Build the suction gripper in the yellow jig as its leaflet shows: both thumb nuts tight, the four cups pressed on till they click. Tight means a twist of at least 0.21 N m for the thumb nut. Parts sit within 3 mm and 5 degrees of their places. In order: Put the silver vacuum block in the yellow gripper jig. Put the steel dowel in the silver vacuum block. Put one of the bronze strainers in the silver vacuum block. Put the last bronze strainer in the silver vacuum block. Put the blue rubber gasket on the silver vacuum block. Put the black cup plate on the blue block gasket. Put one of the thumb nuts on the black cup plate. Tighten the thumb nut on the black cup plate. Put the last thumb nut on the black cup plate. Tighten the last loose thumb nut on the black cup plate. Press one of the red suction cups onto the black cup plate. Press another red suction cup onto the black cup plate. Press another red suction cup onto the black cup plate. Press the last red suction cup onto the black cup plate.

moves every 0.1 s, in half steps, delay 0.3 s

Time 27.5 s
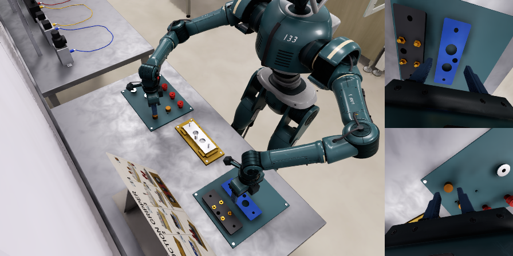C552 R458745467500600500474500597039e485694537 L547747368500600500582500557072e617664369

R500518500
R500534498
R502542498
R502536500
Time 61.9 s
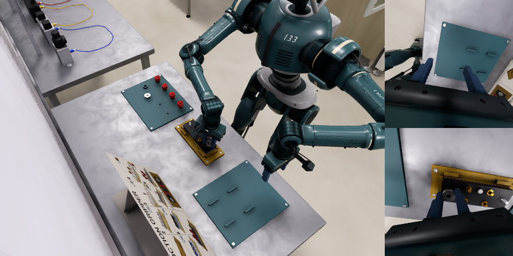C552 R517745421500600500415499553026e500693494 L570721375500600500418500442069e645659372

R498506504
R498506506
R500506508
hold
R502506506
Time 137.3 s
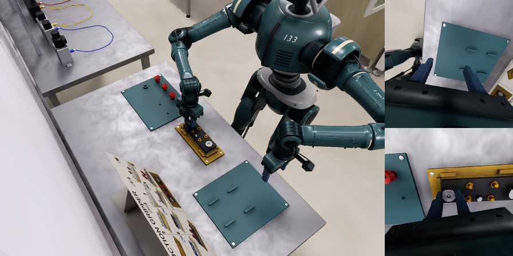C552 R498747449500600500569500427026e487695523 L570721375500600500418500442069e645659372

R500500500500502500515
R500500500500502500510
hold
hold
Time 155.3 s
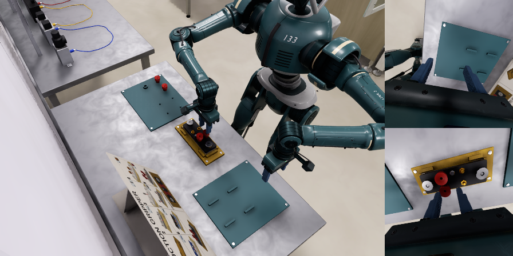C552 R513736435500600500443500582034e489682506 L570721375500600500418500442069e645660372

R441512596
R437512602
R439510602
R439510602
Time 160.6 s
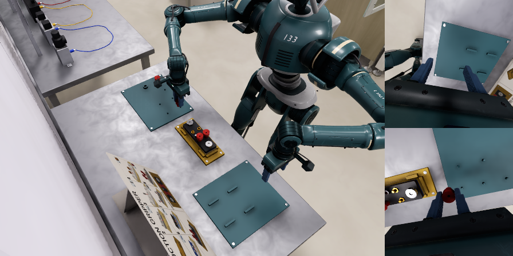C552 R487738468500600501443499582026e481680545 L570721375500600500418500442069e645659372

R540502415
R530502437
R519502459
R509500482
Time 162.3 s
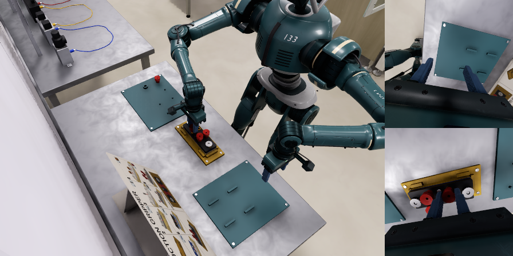C552 R501741438500600500443500582026e487684512 L570721375500600500418500442069e645659372

hold
hold
R500508500
R500504500
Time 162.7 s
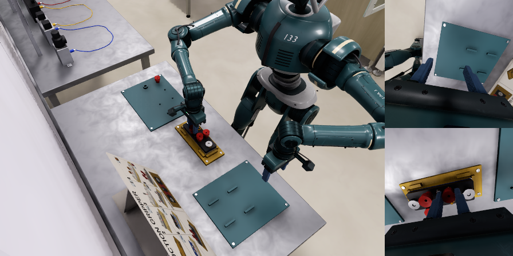C552 R501743438500600500443500582026e487684512 L570721375500600500418500442069e645659372

R500498500
R500496500
hold
hold
R500496500500500500514
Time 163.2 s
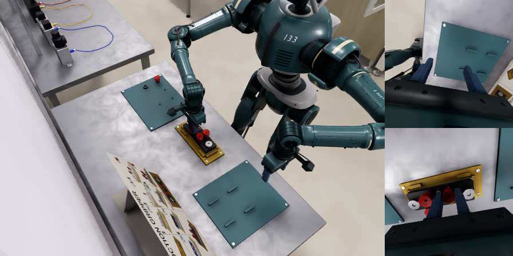C552 R501743438500600500443500582026e487684512 L570721375500600500418500442069e645659372

R500496500500500500508
hold
hold
R500498500
R500482500
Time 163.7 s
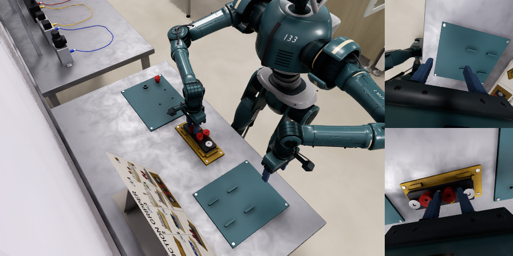C552 R501742438500600500443500582039e487684512 L570721375500600500418500442069e645659372

R496466506500502500500
R489464522
R479472541500504498500
R468488561500506498500
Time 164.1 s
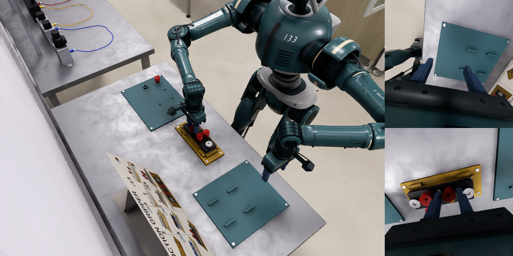C552 R501741438500600500443500582034e487683512 L570721375500600500418500442069e645659372

R460502577500508500503
R453510593502510500500
R447510606502510500500
R443510612500510500500
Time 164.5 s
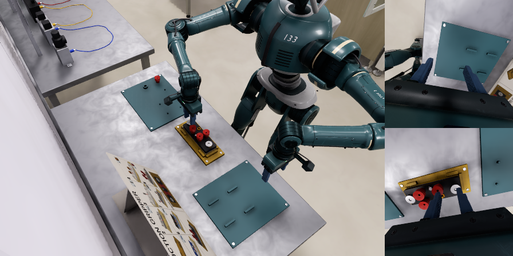C552 R497735446500600500445500584034e483681521 L570721375500600500418500442069e645659372

R443510610500512500500
R441512610502512500500
R443512610502510500503
R443510610500510500500
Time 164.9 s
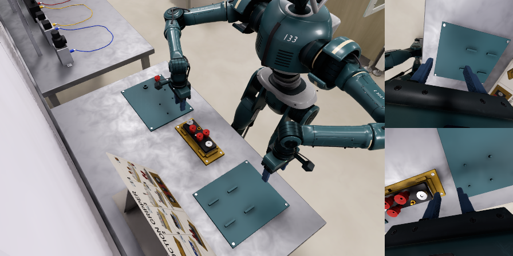C552 R485737468500600500452500588037e481680543 L570721375500600500418500442069e645659372

R443510610500512500500
R443512610502512500500
R443512610502510500500
R447510600500510500500
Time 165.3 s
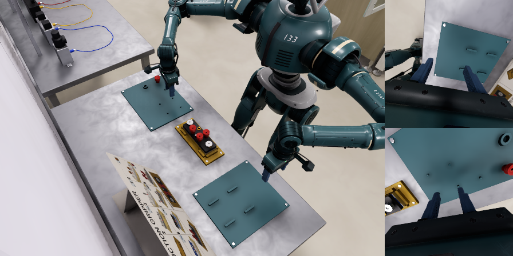C552 R473739492500600500459500591040e486678566 L570721375500600500418500442069e645659372

R454508585500508500503
R468506563502506500500
R479502541
R489500518500502502500
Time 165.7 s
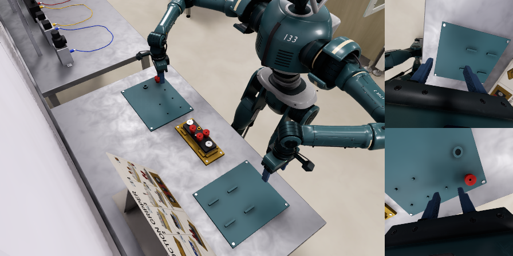C552 R461742515500600500467500594040e493675582 L570721375500600500418500442069e645659372

hold
hold
hold
hold
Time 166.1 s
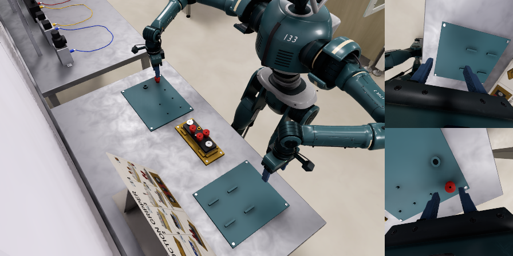C552 R456742525500600500470500595043e496673587 L570721375500600500418500442069e645659372

R502516502
R502530504
R500538504
R500538502
R500536502
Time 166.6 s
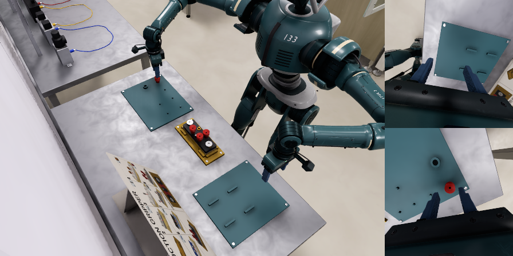C552 R456744525500600500470500595043e497673587 L570721375500600500418500442069e645659372

R500528500
R500516500
R500506500
hold
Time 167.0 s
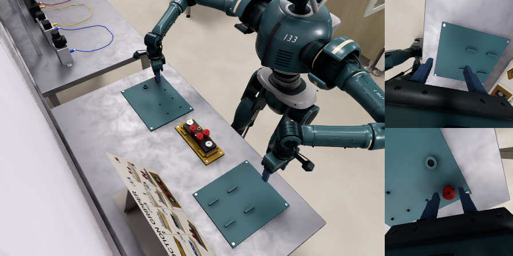C552 R456752526500600500470500595043e496675586 L570721375500600500418500442069e645659372

R500500500500500500472
hold
hold
hold
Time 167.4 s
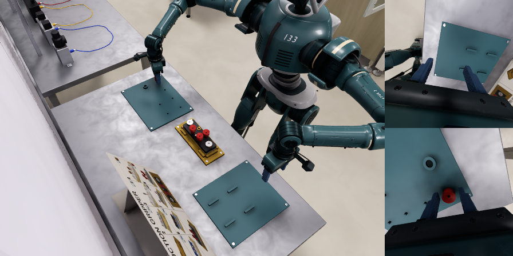C552 R456754526500600500470500595043e496676585 L570721375500600500418500442069e645659372

hold
hold
hold
hold
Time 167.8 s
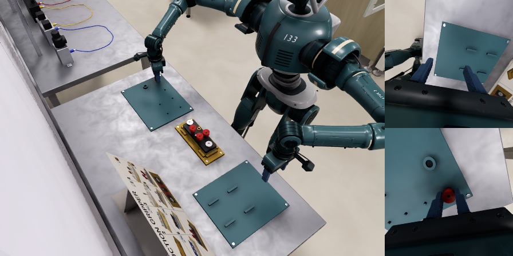C552 R456754526500600500470500595026e496676585 L570721375500600500418500442069e645659372

R500482500
R500460500
R500440498
R504432494
R511438480500498498500
R525456461500496498500
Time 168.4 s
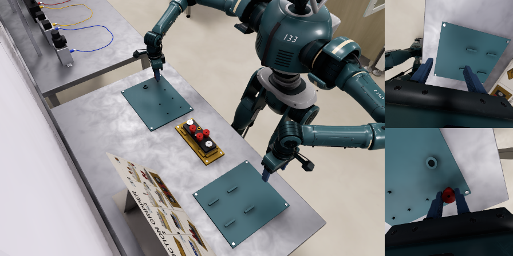C552 R456748525500600500470500595026e496675586 L570721375500600500418500442069e645659372

R536478441500494500500e479498473
R544494427500492500500
R553502412500490500500
R563504402500490498500
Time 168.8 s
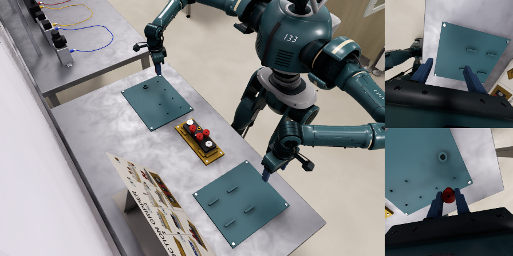C552 R460737520500600500468500595026e496673586 L570721375500600500418500442069e645659372

R567504396500490498500
R565504394500490500500
R565504394500488500500
R565504394498488500500e475516401
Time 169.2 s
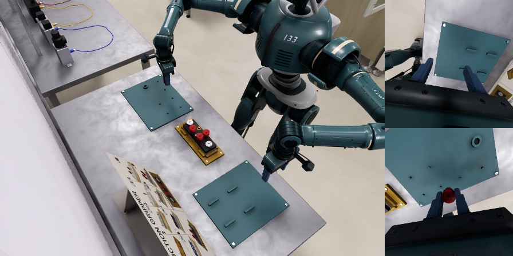C552 R472737500500600500461500592026e489675575 L570721375500600500418500442069e645659372

R565504396498490500500e481512397
R565504396500490500500
R565504396500488500500
R565504396498488500500
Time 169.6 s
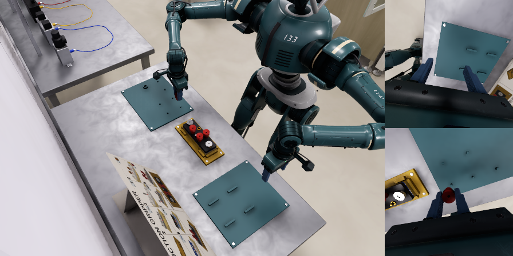C552 R486738477500600500454500589026e483680555 L570721375500600500418500442069e645659372

R559504404498490500500
R552502416498492500500
R538502437498494500500
R525500459500496500500
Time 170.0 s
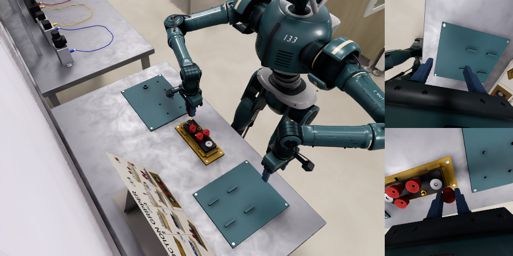C552 R500739455500600501446499584026e482683530 L570721375500600500418500442069e645660372

R511500482
R504500494
hold
hold
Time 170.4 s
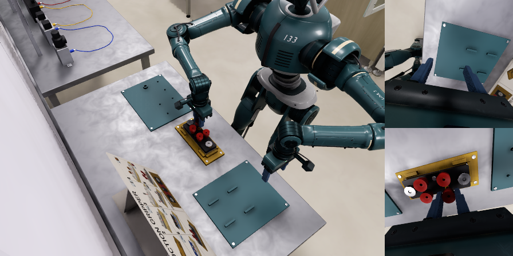C552 R508739443500600501443499582026e485684515 L570721375500600500418500442069e645660372

hold
R500504502
R500510502
R500512502498498500500
R500512500
R500512500
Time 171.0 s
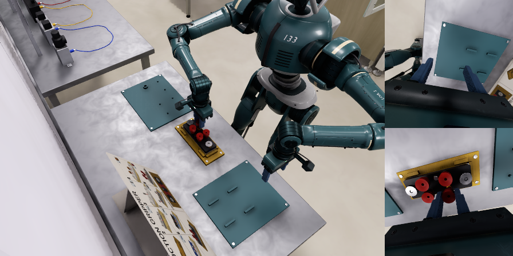C552 R508739442500600501443499582026e486684514 L570721375500600500418500442069e645660372

R500512500
R500512500
R500510500
R500512500
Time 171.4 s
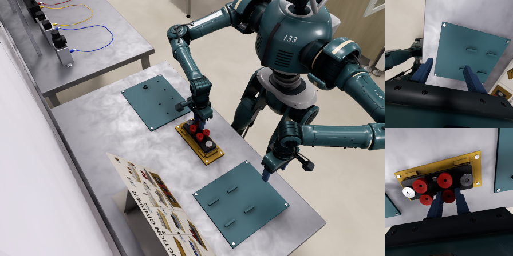C552 R508742443500600500443500582026e486685515 L570721375500600500418500442069e645660372

R500512500
hold
R500508500
R500504500
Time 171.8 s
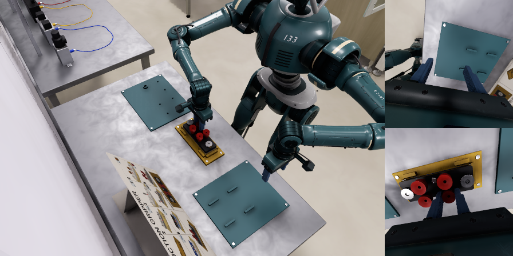C552 R508743443499600500443500582026e486686515 L570721375500600500418500442069e645660372

R500500500
R500496500
hold
hold
R500496500500500498515
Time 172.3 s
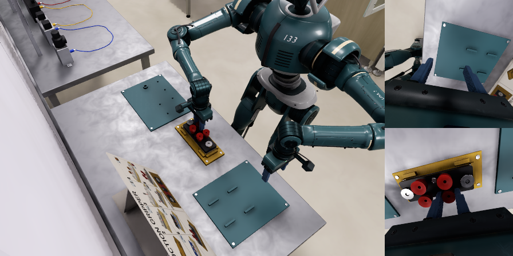C552 R508743443500600500443500582026e486686515 L570721375500600500418500442069e645660372

R500496500500500498508
hold
hold
R500494500
R500478500
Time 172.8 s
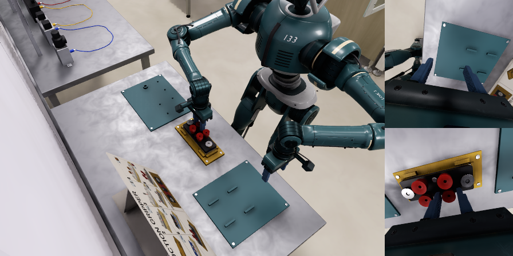C552 R508743443500600500443500582034e486686515 L570721375500600500418500442069e645660372

R498462506500502500504
R493452522
R487448540500500500509
R480452559
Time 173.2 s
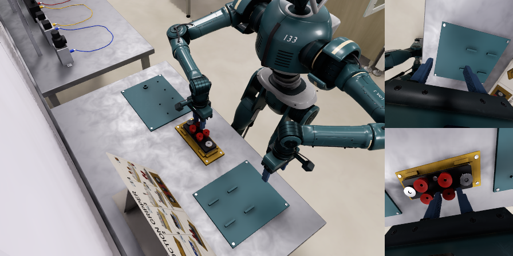C552 R508739443500600500443500582034e486685515 L570721375500600500418500442069e645660372

R474456577500500500512
R471454591
R469452597502500500511
R471454591
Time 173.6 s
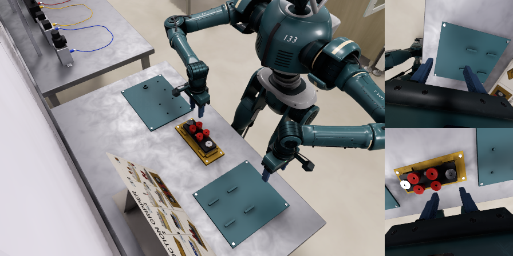C552 R504729453500600499443501582050e482679523 L570721375500600500418500442069e645660372

R476462575502500500504
R484474553
R489484530
R494494514
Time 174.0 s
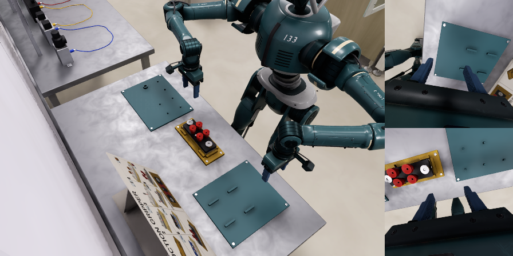C552 R498719473500600499443500582070e480674543 L570721375500600500418500442069e645660372

hold
hold
hold
hold
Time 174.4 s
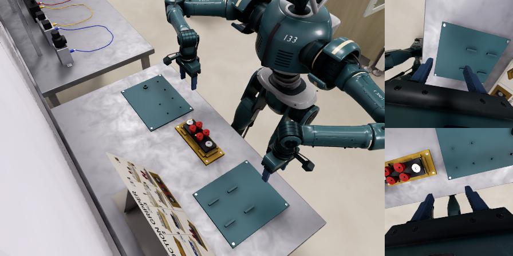C552 R496716478500600500443500582070e481672552 L570721375500600500418500442069e645660372

hold
hold
hold
hold
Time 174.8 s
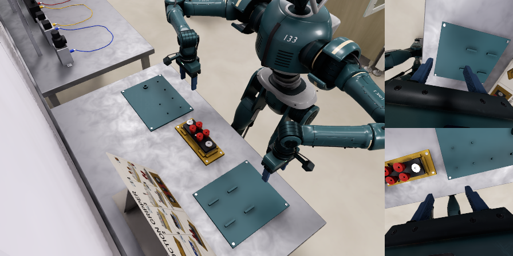C552 R496716478500600500443500582070e481672551 L570721375500600500418500442069e645660372

hold
hold
hold
hold
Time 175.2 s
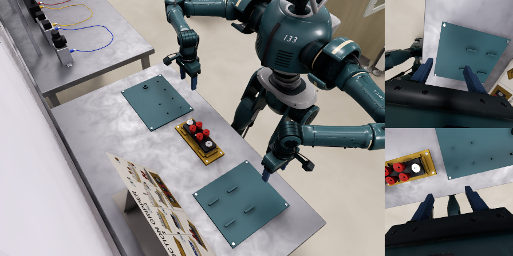C552 R496716478500600500443500582070e481672551 L570721375500600500418500442069e645660372

done
